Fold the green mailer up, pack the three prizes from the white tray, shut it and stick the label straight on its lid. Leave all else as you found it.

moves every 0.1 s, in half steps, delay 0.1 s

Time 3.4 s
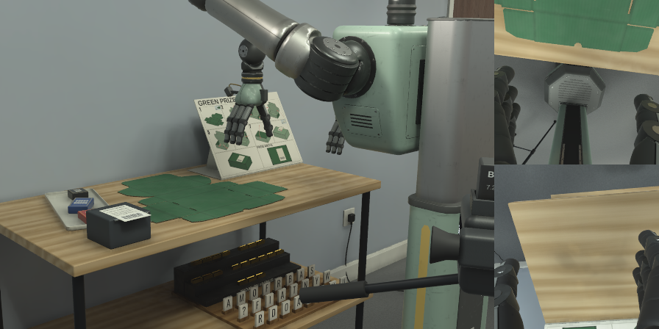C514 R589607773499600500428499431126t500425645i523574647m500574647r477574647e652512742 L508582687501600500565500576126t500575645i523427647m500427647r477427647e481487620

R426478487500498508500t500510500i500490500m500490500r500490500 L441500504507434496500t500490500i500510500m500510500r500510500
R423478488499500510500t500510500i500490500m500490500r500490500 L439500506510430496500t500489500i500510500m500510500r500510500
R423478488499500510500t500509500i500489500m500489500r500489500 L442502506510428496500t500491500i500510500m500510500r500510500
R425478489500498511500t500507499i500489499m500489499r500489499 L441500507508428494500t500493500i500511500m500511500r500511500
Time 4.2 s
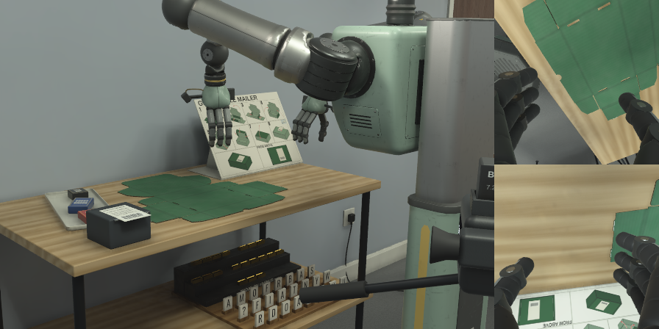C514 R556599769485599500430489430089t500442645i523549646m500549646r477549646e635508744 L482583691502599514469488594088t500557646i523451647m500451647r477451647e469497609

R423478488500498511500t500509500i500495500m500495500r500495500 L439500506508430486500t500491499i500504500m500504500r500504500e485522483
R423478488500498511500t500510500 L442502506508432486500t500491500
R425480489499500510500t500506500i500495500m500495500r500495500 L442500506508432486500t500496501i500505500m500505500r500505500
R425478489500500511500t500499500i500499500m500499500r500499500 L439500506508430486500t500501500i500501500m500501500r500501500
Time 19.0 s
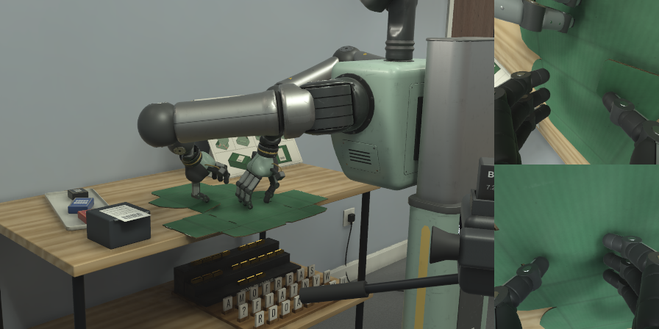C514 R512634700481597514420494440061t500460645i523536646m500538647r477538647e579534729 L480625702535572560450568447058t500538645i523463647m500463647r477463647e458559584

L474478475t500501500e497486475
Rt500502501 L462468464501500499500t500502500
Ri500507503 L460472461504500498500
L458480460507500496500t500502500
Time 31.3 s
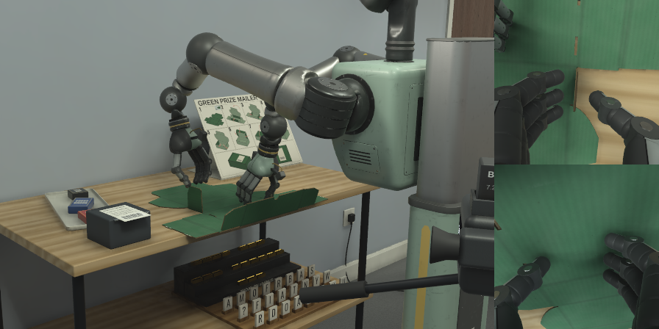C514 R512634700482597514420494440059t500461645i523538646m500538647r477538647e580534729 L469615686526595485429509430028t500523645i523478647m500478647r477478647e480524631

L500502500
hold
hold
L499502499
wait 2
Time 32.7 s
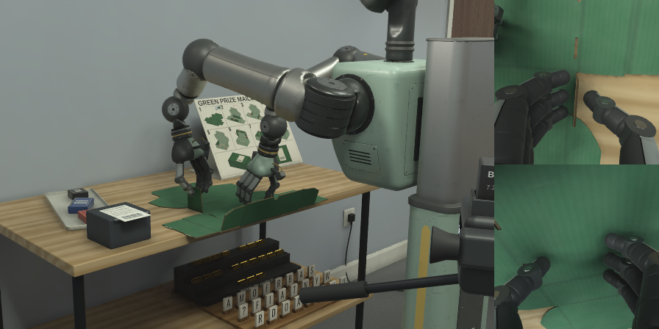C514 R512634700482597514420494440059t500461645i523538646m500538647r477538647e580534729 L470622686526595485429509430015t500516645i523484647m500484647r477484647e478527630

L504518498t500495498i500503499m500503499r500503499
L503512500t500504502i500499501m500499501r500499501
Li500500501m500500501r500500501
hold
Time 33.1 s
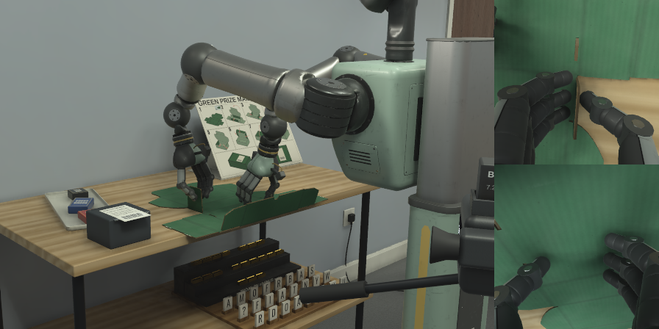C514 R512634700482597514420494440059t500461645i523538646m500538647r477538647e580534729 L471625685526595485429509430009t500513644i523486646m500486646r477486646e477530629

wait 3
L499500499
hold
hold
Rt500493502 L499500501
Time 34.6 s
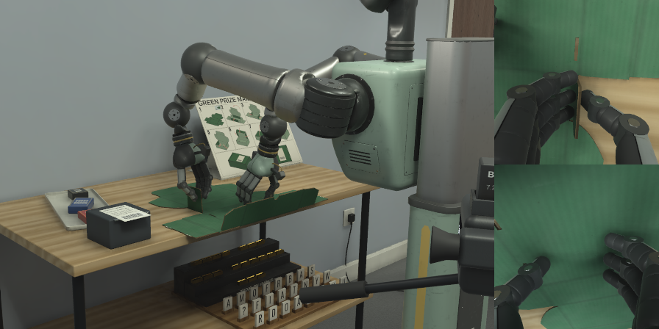C514 R512634700482597515420494440059t500461645i523538647m500538647r477538647e579534729 L471625685526595485429509430001t500511645i523493647m500492647r477492647e477530629

Lt500492496i500504498m500505498r500505498
Lt500484491i500507496m500509495r500509495
Lt500478487i500510495m500512494r500512494
Lt500479488
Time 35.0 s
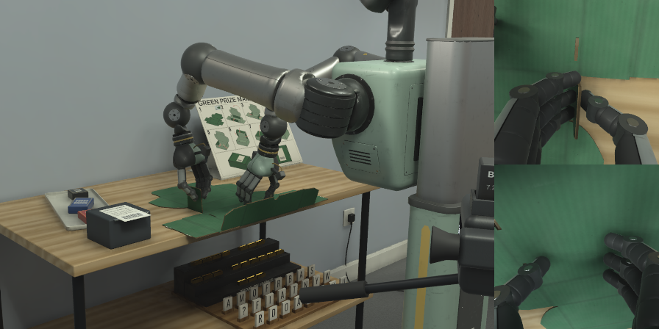C514 R512634700482597514420494440059t500461645i523538647m500538647r477538647e580534729 L471625685526595485429509430000t500509645i523496646m500493647r477493647e477530629

Rt500493500i500519501
Lt500480489m500512494r500512494
hold
hold
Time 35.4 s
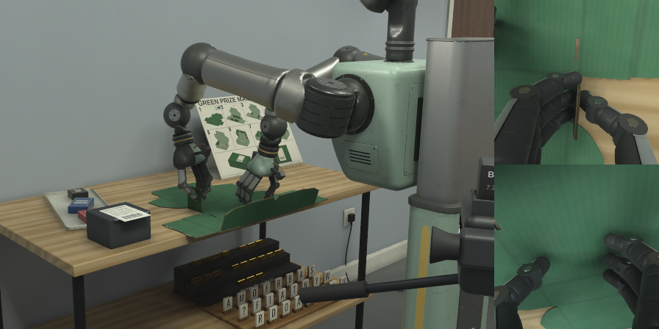C514 R512634700481597514420493440060t500461645i523538647m500538647r477538647e580534729 L471625685526595485429509430000t500509644i523496645m500494646r477494646e477530629

Rt500494501i500520501 L506496494501502501500
L512494487503502503500
L521496481506500506500e478480462
L526496475509500508500e472480448
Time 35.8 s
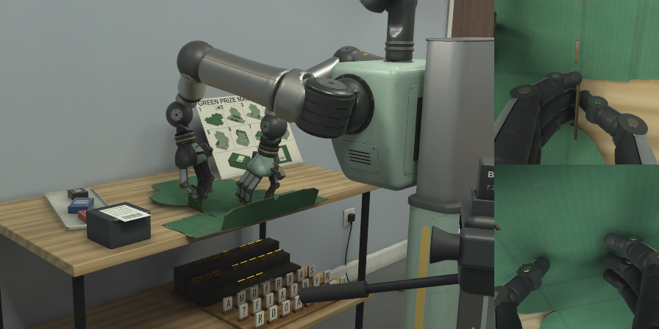C514 R512634700481597514420493440060t500461644i523538647m500538647r477538647e580534729 L472625684524596487428509431000t500509644i523496646m500494646r477494646e475528626

Ri500518500 L532498472516498515500
Rt500494502 L532502475522496521500m500513494r500509496
Ri500512501 L532504478527494523500
Ri500509501 L531508480529494525500
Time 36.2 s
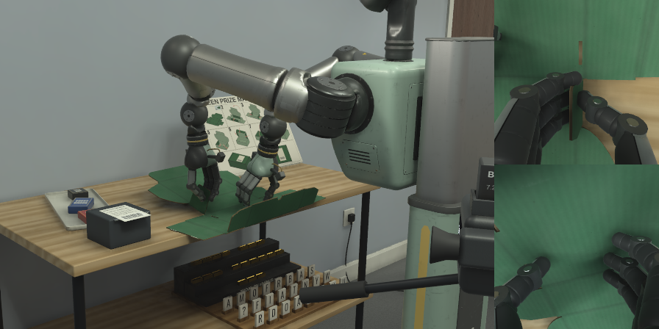C514 R512634700482597514420494440059t500461644i523546647m500538647r477538647e579534729 L476624680510599501428508431000t500508644i523496646m500493646r477496645e468525612

Ri500507501 L532514481526490525500
Ri500505501 L534518482525486524500
Ri500504502 L535522484519478518500e496508493
Ri500502502 L537528488513470512500e503508520
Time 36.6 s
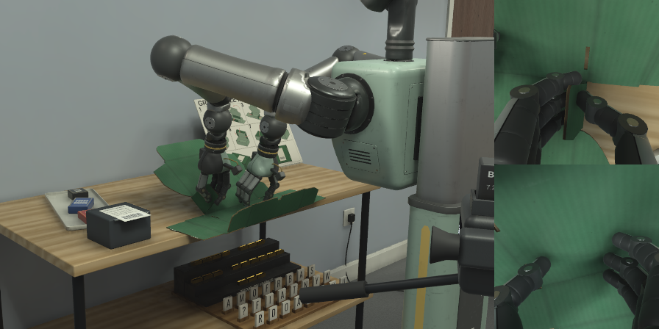C514 R512634700482597515420494440059t500461645i523546647m500538647r477538647e579534729 L480625677489597521433508427000t500507643i523496646m500493647r477495645e463525600

Rt500493502i500501502 L534532494506464508500t500482491m500515493r500510496
Ri500500502 L530534498501462501500
Ri500498501 L527536501500464497500t500484492i500511495r500512495
Ri500497501 L523536502498472496500
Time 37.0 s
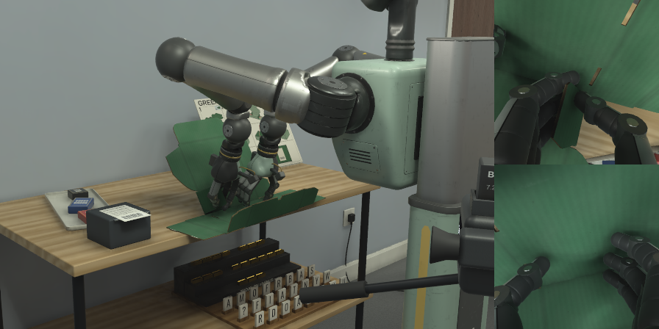C514 R512634699482597515420494440060t500460645i523545647m500538647r477538647e579534729 L485629677476594522454509412000t500505642i523493647m500492647r477494646e465526607

Ri500496501 L517536500497484497500t500487494i500514493m500518492
Rt500495501i500495501 L513532498t500485493i500514493m500514494r500511495
Ri500494501 L511534497
Ri500493501 L511538497
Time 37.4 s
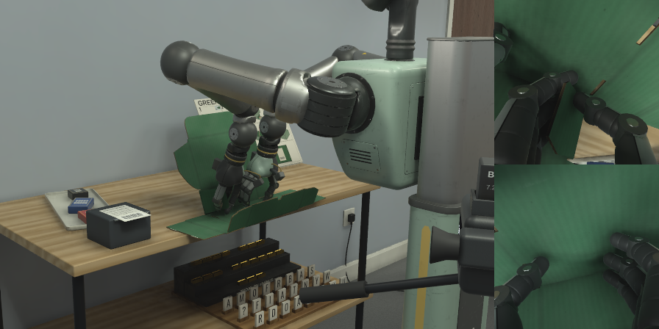C514 R512634699482597515420494440061t500459645i523544647m500538647r477538647e578534728 L486632677472594520464509407000t500504641i523492647m500491647r477495646e467528612

Rt500496501i500492501 L511538497496502496500
Rt500497501i500491501
Ri500490501 L511536497496502496500
Rt500498501i500489501
Ri500488501
Ri500487501 L510530498497502497500
Rt500499501 L507524498
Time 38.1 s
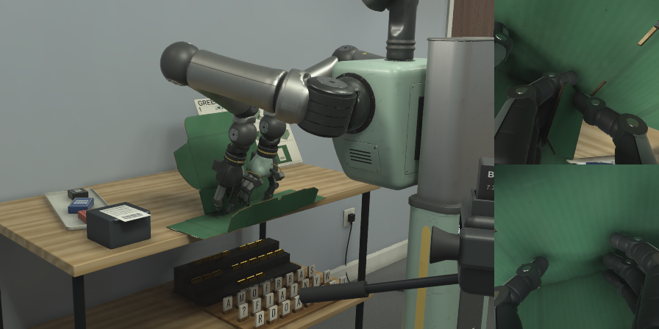C514 R512634699481597515420494440061t500459645i523543647m500538647r477538647e578534728 L486632678472594521464510407000t500504640i523492647m500491647r477495646e467529612

Ri500486500 L503516500499500499500
Rt500500501i500485500 L499508501e501496501
Ri500484500 L494502497494502494500
Ri500483500 L491500492491506489500
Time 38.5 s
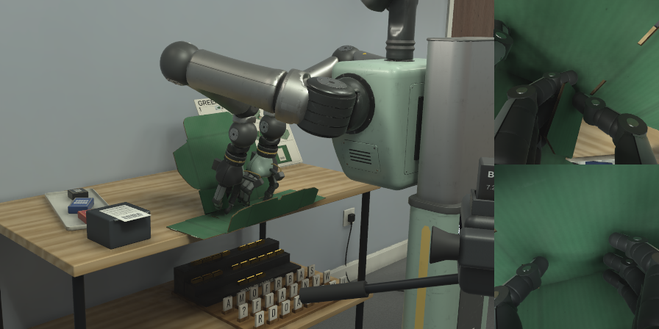C514 R512634699481597515420494440061t500459645i523543647m500538647r477538647e579534728 L486631678472594521465510407000t500504640i523492647m500491647r477494646e467528612

Rt500501501i500482499 L487498490491516486500
Ri500481499 L487500490493526487500i500513494m500516493r500514493
L487500493493528485500
Ri500480499 L486500495490528485500t500487494i500511495r500516492
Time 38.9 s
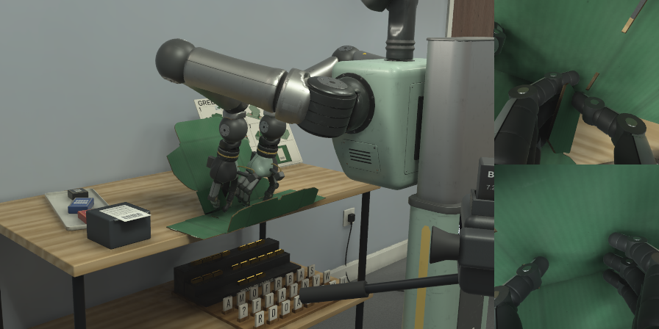C514 R512634699481597515420494440061t500459645i523542647m500538647r477538647e579534728 L484630676482597518455509411000t500503640i523494647m500490648r477492647e465527606

Ri500480498 L483502498488528483500
Rt500502501i500479498 L483502500487526482500
Ri500479498 L479502502484522482500
Rt500502501 L480504503481518482500
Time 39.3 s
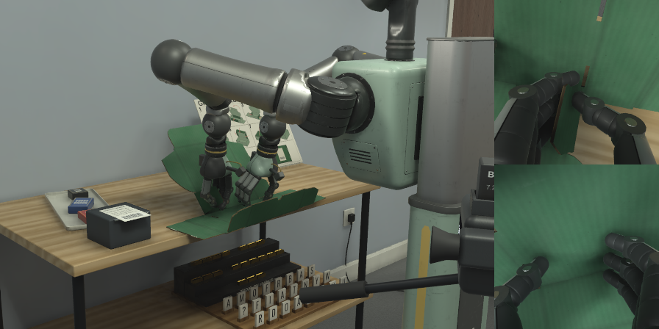C514 R512634699482597515420494441061t500459645i523537646m500538647r477538647e578534728 L482628675499599513439509421000t500503641i523494646m500490648r477492647e463527601

L482506505483514483500i500508496
Ri500484499 L485506505486508486500
Rt500503501 L489508503491504492500
Ri500485499 Li500506498m500519492r500516492
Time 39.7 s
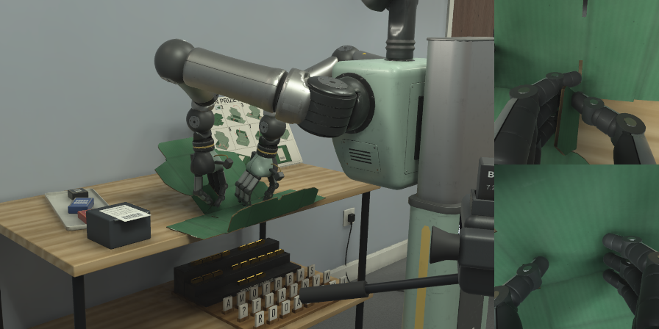C514 R512634699482597515420494441061t500459645i523536646m500538647r477538647e578534728 L480627676513599501432509427000t500502640i523496645m500489648r477492647e465527606

hold
Ri500486500
Rt500504501 Lt500491496i500504498m500514494r500513494
L497508500t500497498i500502499m500505498r500504498
Ri500487500 L497508500500500500500t500501500i500500499m500499500r500499500
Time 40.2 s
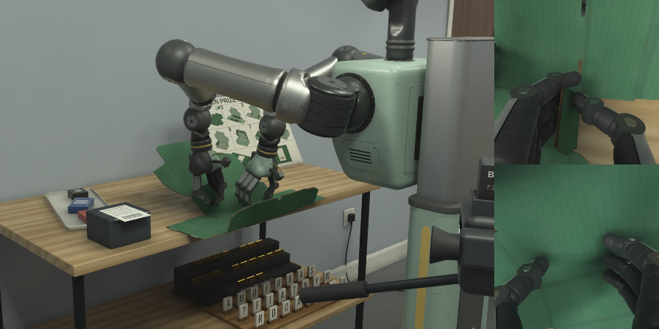C514 R512634699482597515420494441061t500459645i523536646m500538647r477538647e578534728 L479627676514599500432510427000t500502640i523496646m500489648r477492647e465527607

Li500499500
L499506501
Ri500487500 L499500501t500501500i500498500m500500499r500500499
Ri500488500 L497494503497498500500t500504500i500497500m500498499r500498499
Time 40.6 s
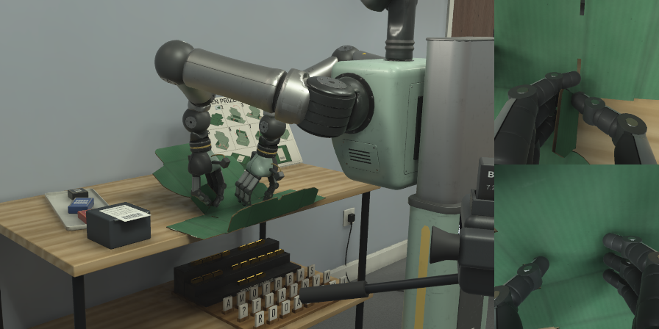C514 R512634699482597515420494441061t500460645i523537646m500538647r477538647e579534728 L479627676515599500432510427000t500503640i523495646m500486648r477490648e465528607

Rt500504501 L496490504t500510502i500492500m500496499r500493499
L496488504496500499500t500513504i500492501m500497499
Ri500489500 L497488503m500499500r500496500
L496492504t500506503m500501500r500499500
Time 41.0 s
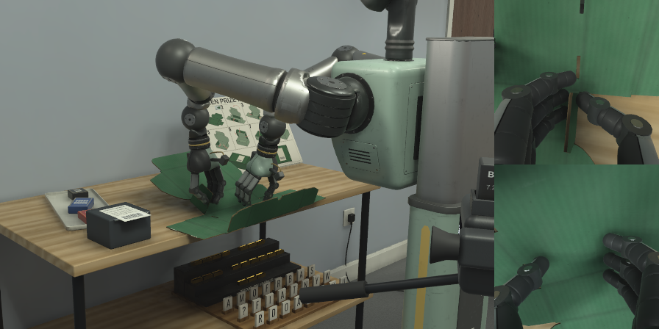C514 R512634699482597515420494441060t500460645i523537646m500538647r477538647e579534728 L478625676515599498432509427009t500510642i523489646m500484647r477485647e465526608

Rt500505500 Lr500501500
hold
Ri500490500 Li500499500m500501499
hold
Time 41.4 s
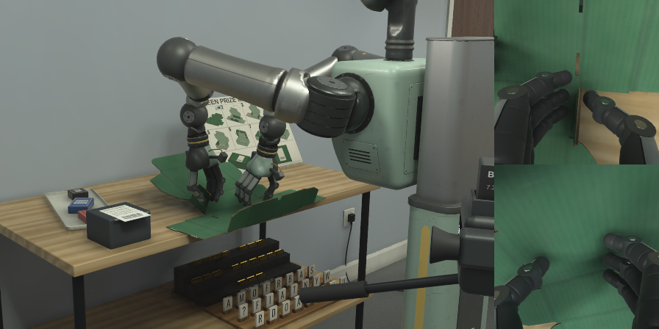C514 R512634699482597515420494441060t500460645i523537646m500538647r477538647e579534728 L477624676515599498432509427015t500517645i523486646m500484647r477484647e466526608

L501500501
Rt500504501i500490501
L501500501
L503500503e504494504
hold
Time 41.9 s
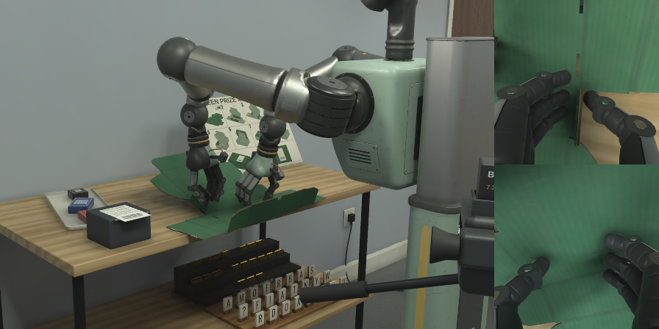C514 R512634699482597515420494441060t500460645i523538646m500538647r477538647e579534729 L478624676515599498432509427014t500517645i523485646m500485646r477485647e466526608

hold
hold
R504530504i500490501 L490500502490500490500
R504526504 L486500503483502483500
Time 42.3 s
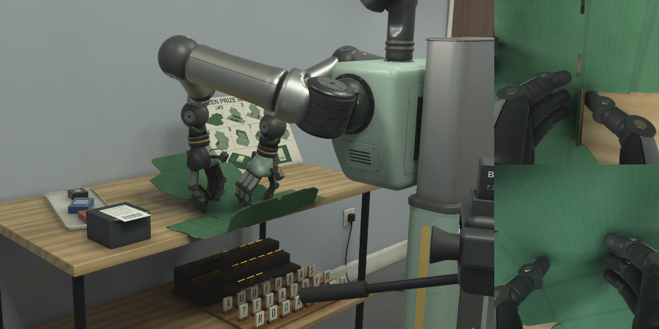C514 R512634699482597515420494441060t500461645i523538646m500538647r477538647e579534729 L478624676516599497432509427014t500517645i523485646m500485646r477485647e466525609

R506520503 L492500506488502486500
R504514501i500491501
R503510500i500491500
R504508498i500492500
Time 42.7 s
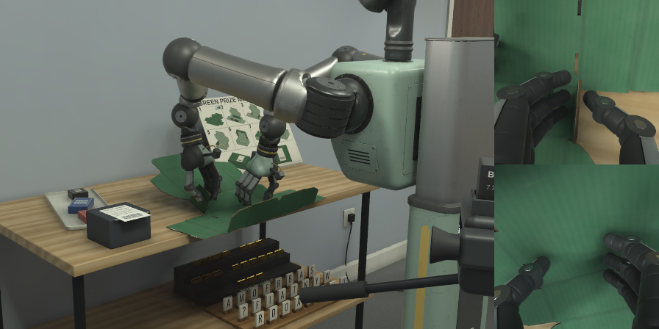C514 R512634699482597514420493441059t500461645i523536647m500538647r477538647e579534729 L476624677524597490433509427014t500517645i523485646m500485646r477485647e469526614

R506508500
Rt500501500i500494500
hold
Ri500495499
Rt500500499i500496499
Rt500499499
Ri500497500
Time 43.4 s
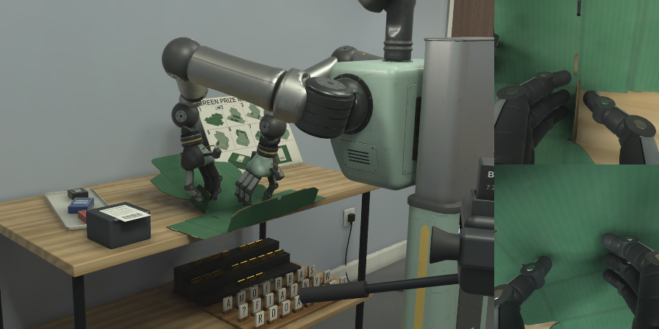C514 R512634699481597515420493441057t500463645i523535647m500538647r477538647e579534729 L476624677524597490433509427014t500517645i523485646m500485646r477485647e468526614

Rt500498500i500498500
Ri500499500
Ri500500501
Rt500498500i500501501
Ri500502501
Ri500503501 Lt500497500i500503500m500503500r500504500
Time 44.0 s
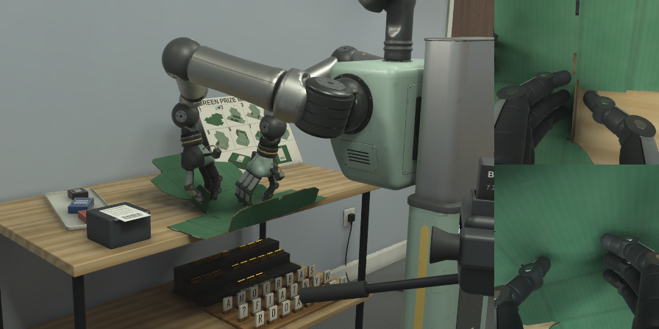C514 R512634699481597515420494440059t500461645i523534646m500538647r477538647e579534729 L476624677524597490433509427014t500517645i523485646m500485646r477485647e468526614

Ri500504501 Lt500495500i500504500m500504500r500506500
Rt500498500i500505501 Li500504500m500504500
Ri500505501 Lt500495500i500505500m500504500r500506499
Ri500506501 Lt500495500i500505500m500504500r500506499
Ri500506501 Lt500495500i500505500m500504500r500505500
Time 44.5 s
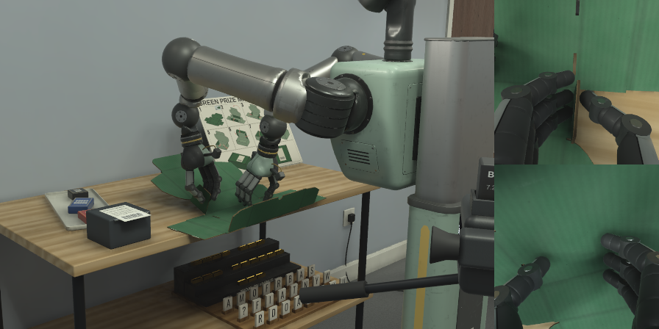C514 R512634699481597515420494440060t500461645i523535646m500538647r477538647e579534729 L476624677524597490433509427006t500512645i523489646m500489646r477490647e468526614

Ri500507501 Lt500501500i500505500m500505500r500501500
Rt500498501i500507501 Lt500501500m500505500r500500499
Ri500508501 Lt500491496i500503498m500503498r500505497
Lt500482491i500506496m500505497r500509496
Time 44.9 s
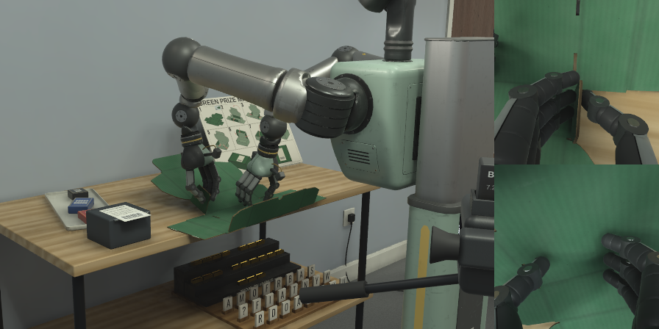C514 R512634700481597515420494440060t500460645i523535646m500538647r477538647e579534729 L476624677524597490433509427001t500512645i523494647m500493647r477492647e468526614

R501506499i500508501 Lt500476487i500509495m500508495r500512495
Lt500479488m500509495
Lt500480489m500510495r500512495
Rt500498500
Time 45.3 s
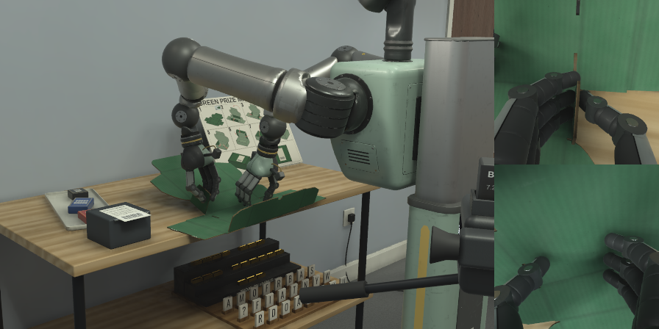C514 R512634699482597515420494440060t500460645i523539646m500538647r477538647e579534728 L476624677524597490433509427000t500508644i523495646m500493646r477493646e468526614

Ri500505501 Lt500481490
Ri500504501
hold
Ri500503501 Lt500484492i500509496m500509496r500511496
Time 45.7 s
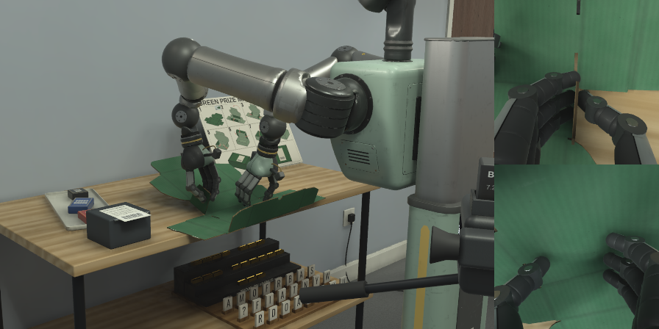C514 R512634699481597515420494440060t500460645i523540647m500538647r477538647e579534728 L476624677524597490433509427000t500508644i523495646m500493646r477493646e468526614

Lt500487494i500507497m500507497r500508497
Ri500502501 L501496499
hold
Ri500501501
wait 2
R501506501501504499500i500500501 L496496507499504501500
R499506504501510499500 L489496514499510501500t500486493m500508497r500509496
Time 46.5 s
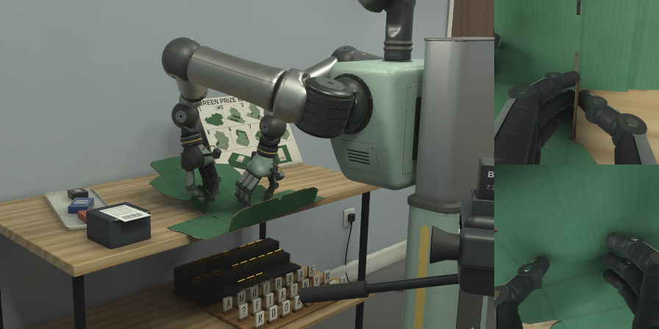C514 R512634699481597515420494440060t500460645i523540647m500538647r477538647e579534729 L476624677524597490432509427000t500508644i523494646m500492646r477493646e468526614

R497506506500512500500 L488496519500512500500
R499506504503510500500i500499500 L489496517500510500500t500484491i500509496m500509496r500511495
R501506501503506500500 L493496510t500482490m500510495
R503506500 Lt500481489i500510495m500511495r500512494
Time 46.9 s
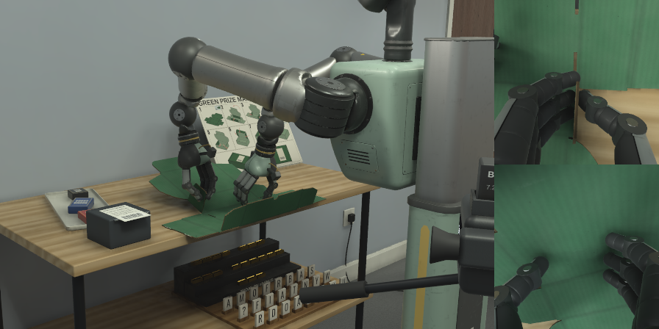C514 R510634700482597516416494446061t500459645i523539647m500538647r477538647e578534728 L474624681523597488427509432000t500508644i523494646m500492646r477493647e471526620

Rt500501500 Lt500481490
hold
Ri500499501 Li500492501
hold
Li500492501r500513494
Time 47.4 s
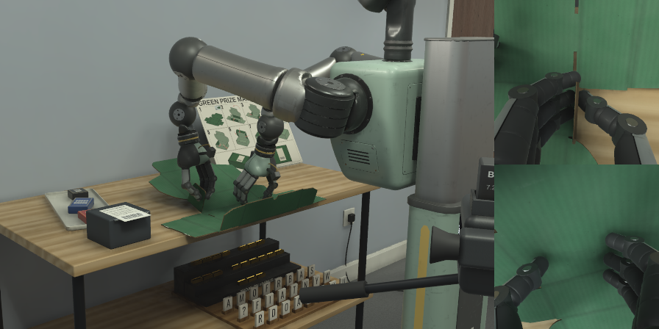C514 R510634701482597516416493447061t500459645i523539647m500538647r477538647e578534728 L473624681523597488427509432000t500507644i523494646m500492646r477493647e472526620

Rt500501500i500498500 Lt500483491i500491502
Ri500497500 Li500498501m500513494
R504506501501502499500t500501500 Li500501500
hold
